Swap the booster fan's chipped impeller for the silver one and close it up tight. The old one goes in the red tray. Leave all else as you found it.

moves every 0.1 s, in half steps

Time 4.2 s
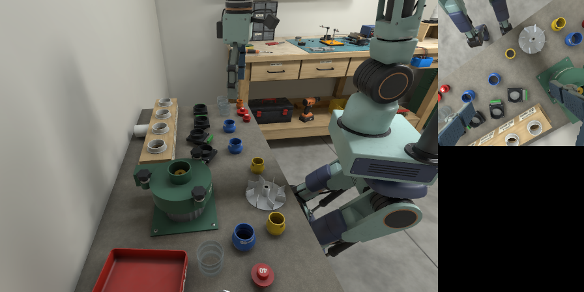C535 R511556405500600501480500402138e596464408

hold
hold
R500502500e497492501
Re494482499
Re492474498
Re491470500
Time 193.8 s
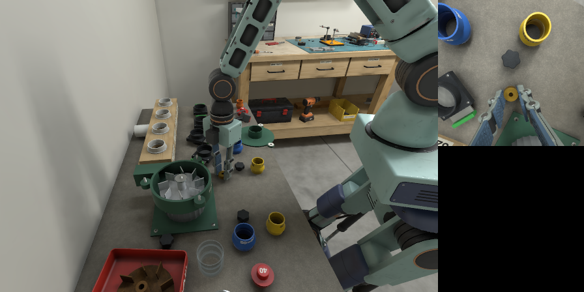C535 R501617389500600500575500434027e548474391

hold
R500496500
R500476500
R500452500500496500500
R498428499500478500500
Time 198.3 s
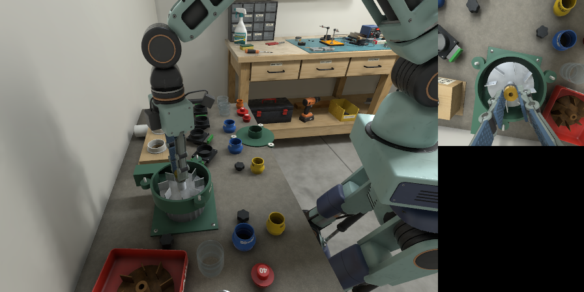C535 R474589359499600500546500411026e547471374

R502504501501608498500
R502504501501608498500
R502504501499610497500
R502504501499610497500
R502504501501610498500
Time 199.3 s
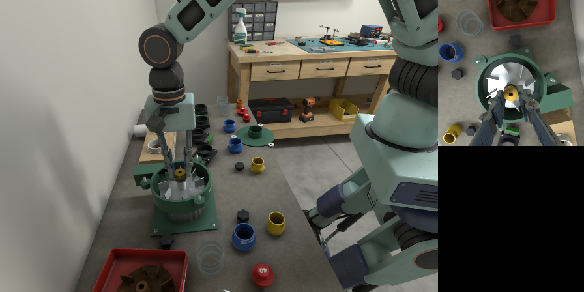C535 R474589359499600500400499499026e548471357

R502504501500610496500
R502504501499608497500
R502504501501610498500
R502504501501610498500
R502504501501608498500
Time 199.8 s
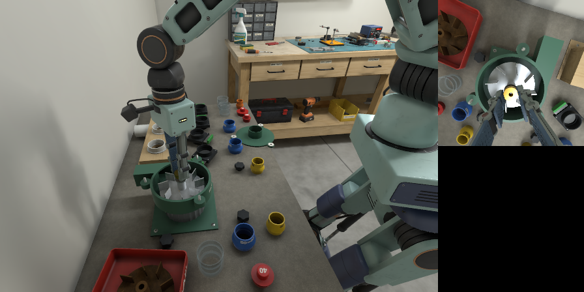C535 R474589359499600500447500585025e548473348

R502504501501608498500
R502502501501602498500
R502496501501564498500
R502490501
R501490503501504498500
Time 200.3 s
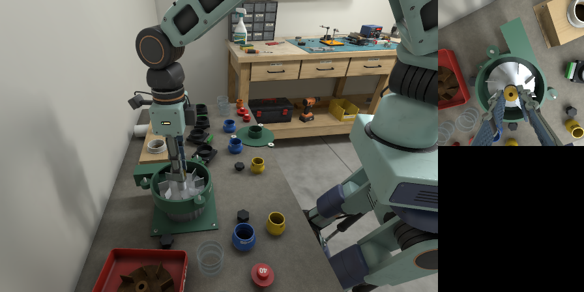C535 R474589359500600500503500600025e549475342

hold
R501490503500500500500
hold
R502490501500500500511
hold
hold
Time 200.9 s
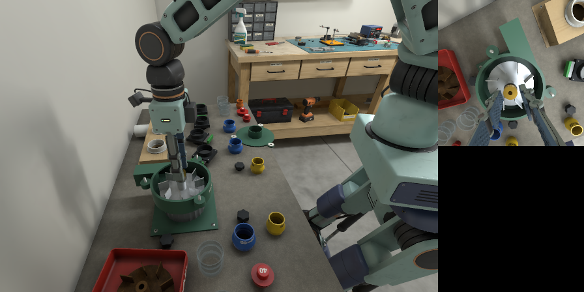C535 R475587359500600500504500600037e549475342

hold
R500502500500492500500
R500500500500454500500
R499500502500414500500
R498500499499396502500
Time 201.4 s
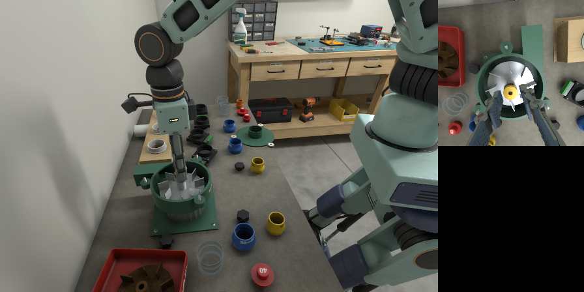C535 R474587359500600500461500592037e549474345

R500500500499392502500
R500500500500392500500
R500500500500392500500
R500500500499392502500
R500500500497392501500
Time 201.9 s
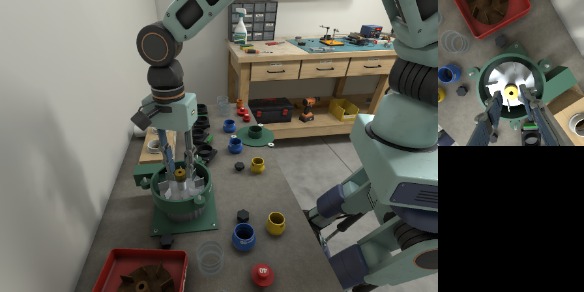C535 R474588359500600500403500524037e549471354

R500500500498394499500
R500502500500392500500
R500500500499392502500
R500500500499394502500
R500500500500394500500
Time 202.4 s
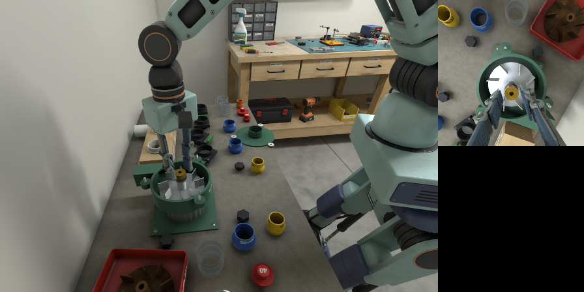C535 R474588359500600500436500423037e548470362

R501502498500392500500
R500502500500392500500
R500502500500392500500
R500500500498392499500
R500500500497394501500
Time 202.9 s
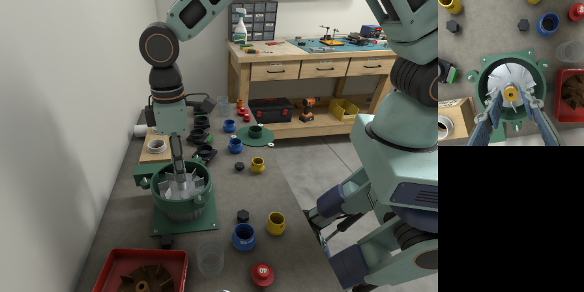C535 R474588359500600500532500405037e547471370

R499500502499392502500
R500500500499392502500
R501500498500392500500
R500502500500392500500
R500502500499394502500
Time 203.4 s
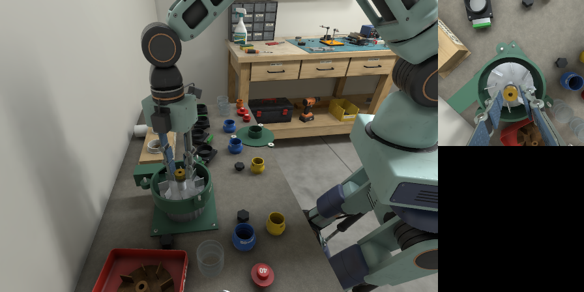C535 R474588359500600500598500479037e546472379

R499500502499394502500
R500500500500392500500
R500502500500392500500
R498502499499394502500
R500500500499394502500e494516539
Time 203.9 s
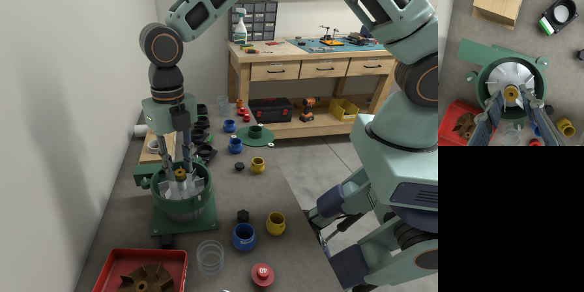C535 R474589359500600500569500572037e545475387

R500500500500392500500
R499500502500392500500
R500500500499392502500
R500500500499402502500
R500502500500440500500
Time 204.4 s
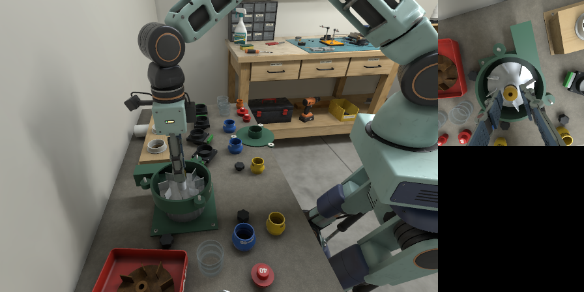C535 R474589359500600500481500598037e544480397

R500502500500478500500
R500500500
hold
R500500500498500499463
hold
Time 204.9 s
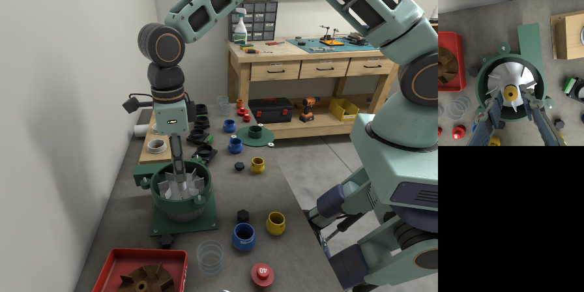C535 R474589359500600500477500597036e544481398

R500500500
hold
hold
hold
R500500500502508501500
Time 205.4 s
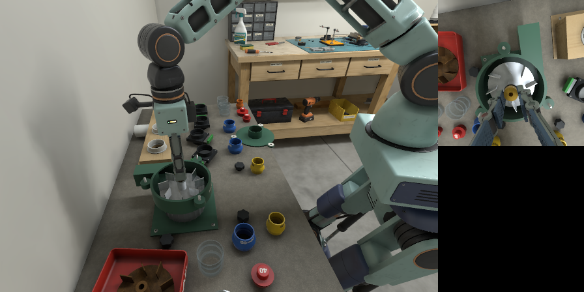C535 R474589359500600500477500597026e543481398

R500500500501546498500
R500500500501586498500
R500500500503604499500
R500500500502606501500
R500500500501608498500
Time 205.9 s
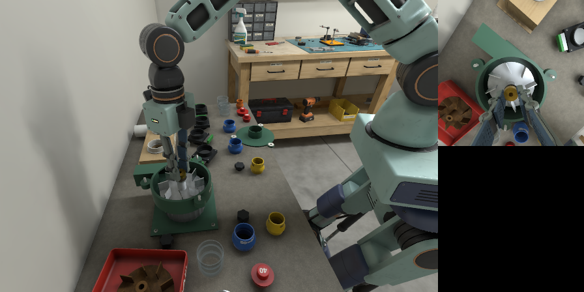C535 R474589359500600499549501587025e545477391

R500500500501608498500
R502500501503608499500
R502500501501608498500
R502500501502608496500
R500500500502606496500
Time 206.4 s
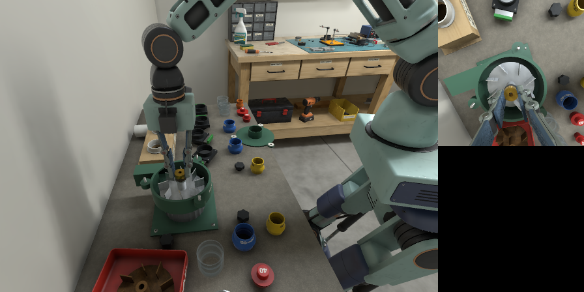C535 R474589359499600500600501493025e546473382

R502500501502606496500
R502500501501608498500
R502500501501608498500
R502500501500606496500
R502500501499608497500
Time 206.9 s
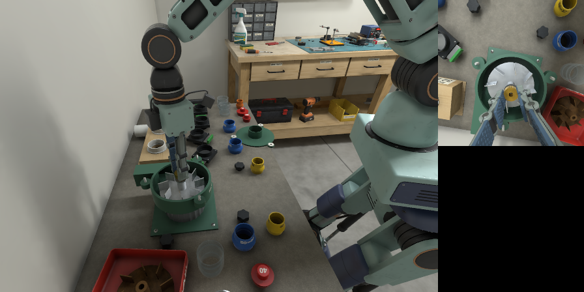C535 R474589359500600500546500411025e547471373

R502500501499610497500
R502500501499608497500
R502500501501606498500
R502500501501606498500
R502500501501606498500
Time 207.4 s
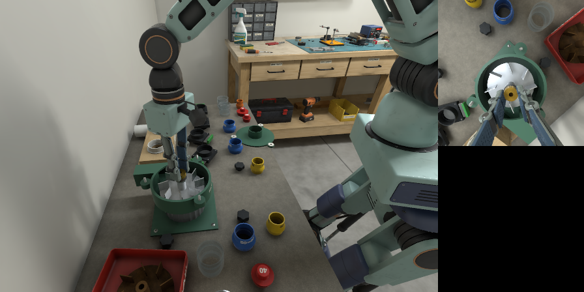C535 R474589359499600500448500414025e547470365

R502500501501608498500
R502500501501608498500
R502500501501608498500
R502500501499608497500
R502500501499608497500
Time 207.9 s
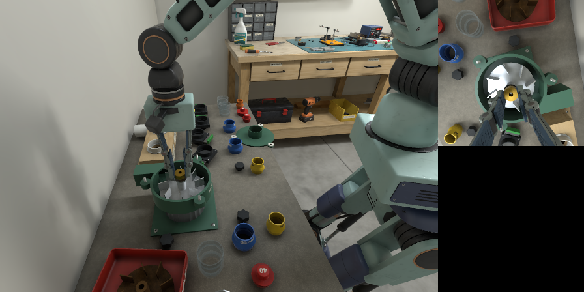C535 R474589359499600499400499500025e548471356

R502500501501608498500
R502500501501606498500
R502500501502608496500
R502500501502608496500
R502500501501608498500e499510475
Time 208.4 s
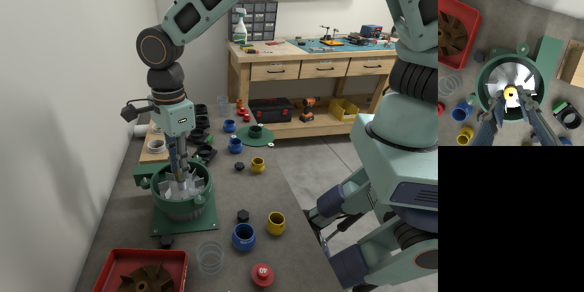C535 R474589359499600500448500585025e549473347

R502500501501608498500
R502500501499600497500
R502500501501562498500
hold
hold
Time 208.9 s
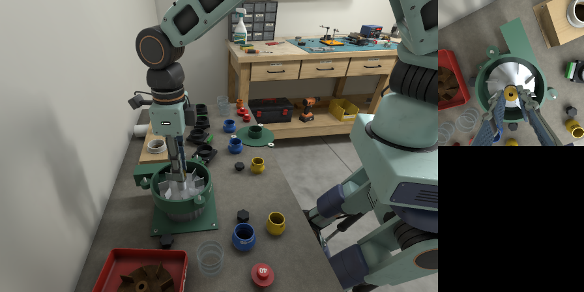C535 R474589359500600500503500600025e549475342

R502500501500500500500
hold
hold
R502500501501498498512
hold
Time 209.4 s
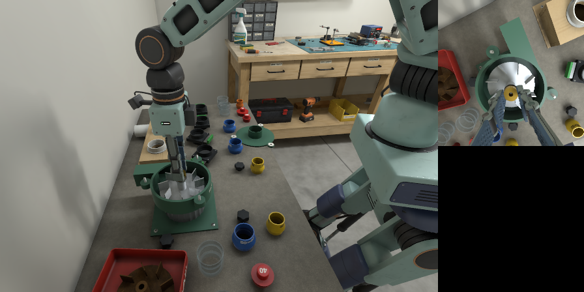C535 R474589359500600500504500600027e549475342

hold
hold
R500500500500492500500
R500500500499456502500
R500500500499414502500
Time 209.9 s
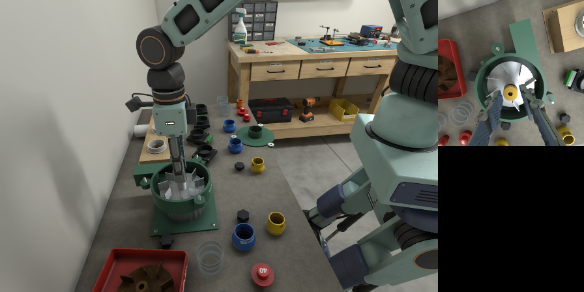C535 R474589359500600500480500598037e549474344

R500500500500396500500
R500500500500392500500
R498500499500392500500
R500498500498392499500
R500498500497392501500
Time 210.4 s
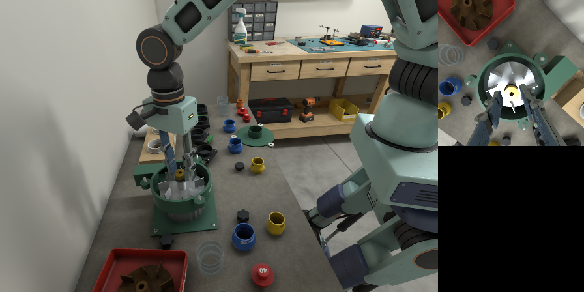C535 R474589359500600500410500544037e548472352

R499500502499392502500
R500500500500392500500
R499500497500392500500
R500500500499394502500
R500500500497394501500
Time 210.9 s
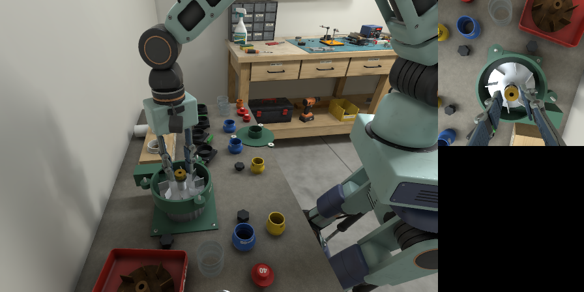C535 R474589359500600500422500438037e548471361

R500500500498392499500
R500500500500392500500
R500500500499392502500
R500500500499394502500
R500500500500392500500
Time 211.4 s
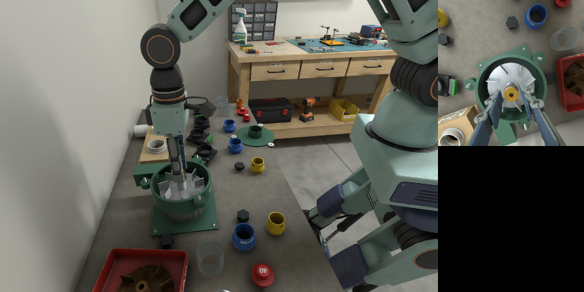C535 R474589359500600500512500401037e547471369

R500500500500392500500
R500500500500392500500
R500500500500394500500
R500500500499392502500
R499500502499392502500
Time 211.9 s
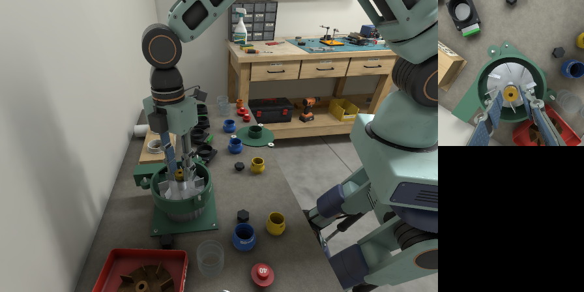C535 R474589359500600500591500460037e546472378

R500500500500394500500
R500502500500394500500
R500502500500392500500
R500500500500392500500
R498498499497392501500
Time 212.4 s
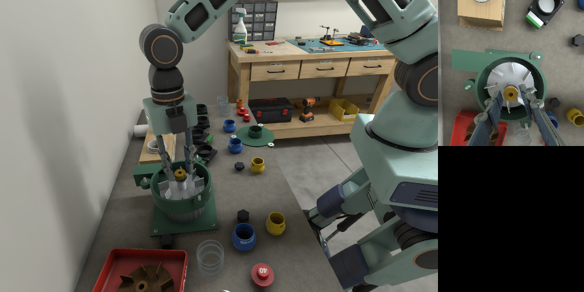C535 R474589359500600500582500557037e545475386

R500500500497394501500
R499500502499394502500
R500500500500392500500
R500500500500394500500
R500500500499400502500
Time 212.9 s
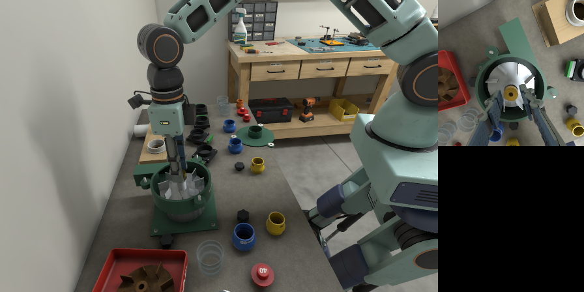C535 R474589359500600500505500600037e544480395

R500500500499438502500
hold
R500502500500498500500
hold
R500500500500500500463
hold
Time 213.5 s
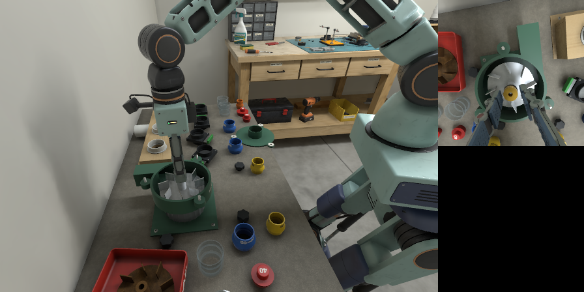C535 R474589359500600500477500597037e543481397

hold
hold
hold
hold
R500500500500508500500
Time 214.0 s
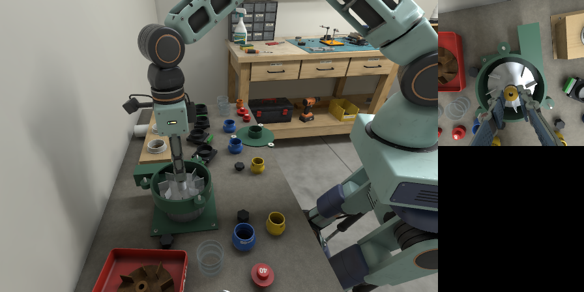C535 R474589359500600500477500597026e543481397

R500500500500546500500
R500500500501586498500
R500500500501604498500
R500500500501608498500
R500500500501608498500
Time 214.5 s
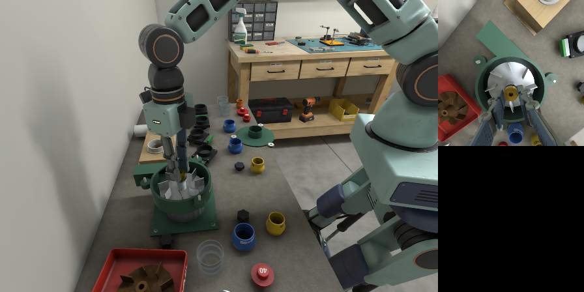C535 R474589359500600500550500587026e544477391

R500500500501606498500
R500500500501608498500
R500500500503608499500e503490472
R500500500503606499500
R500500500501608498500
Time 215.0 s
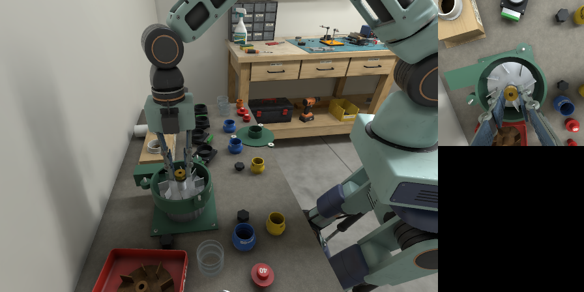C535 R474589359499600500600501503026e546473383

R500500500501608498500
R500500500502608496500
R500500500500606496500
R502500501499608497500
R502500501500608500500
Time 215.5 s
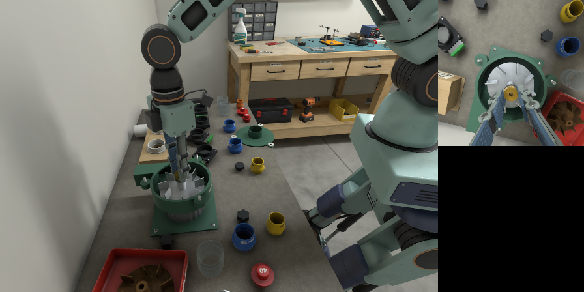C535 R474589359500600500554500416026e547471374

R502500501501606498500
R500500500501608498500
R502500501501608498500
R502500501500606500500
R502500501501608498500
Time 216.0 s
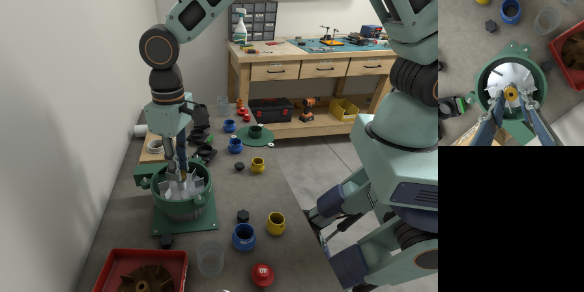C535 R474589359500600500467500406026e547471365

R502500501501608498500
R502500501501606498500
R502500501501608498500
R502500501501606498500
R502500501501606498500
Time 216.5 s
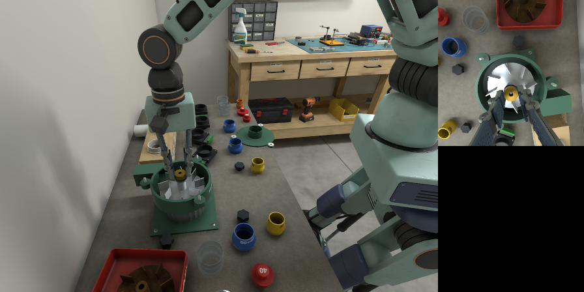C535 R474589359500600499401499489026e548471357

R502500501501608498500
R502500501502608496500
R500500500502608496500
R502500501502608496500
R502500501501608498500
